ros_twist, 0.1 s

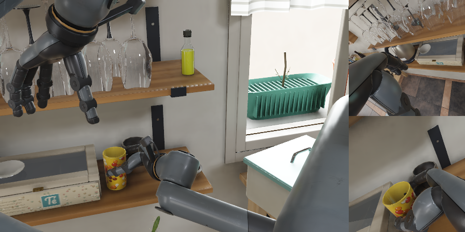R 641 -319 67, 85 33 -41, 36 -93 0, 47, tips 17 15 123, 26 78 124, 6 78 124, -15 76 121. L 503 -50 349, 0 0 -100, -100 0 0, 96, tips 17 13 122, 29 -106 123, 6 -107 125, -18 -107 121. Camera 81 327 564, 47 -79 -40, -87 -50 -3

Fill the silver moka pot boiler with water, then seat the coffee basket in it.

right_twist: {linear: {x: 0.006, y: -0.006, z: -0.029}, angular: {x: 0.00, y: 0.00, z: 0.00}}
right_gripper: {position: 0.032}
right_thumb: {thumb_x: 0.000, thumb_y: 0.000, thumb_z: 0.000}
right_index: {index_x: 0.000, index_y: 0.000, index_z: 0.000}
right_middle: {middle_x: 0.000, middle_y: 0.000, middle_z: 0.000}
right_ring: {ring_x: 0.000, ring_y: 0.000, ring_z: 0.000}
left_twist: {linear: {x: 0.000, y: 0.000, z: 0.000}, angular: {x: 0.00, y: 0.00, z: 0.00}}
left_gripper: {position: 0.096}
left_thumb: {thumb_x: 0.000, thumb_y: 0.000, thumb_z: 0.000}
left_index: {index_x: 0.000, index_y: 0.000, index_z: 0.000}
left_middle: {middle_x: 0.000, middle_y: 0.000, middle_z: 0.000}
left_ring: {ring_x: 0.000, ring_y: 0.000, ring_z: 0.000}
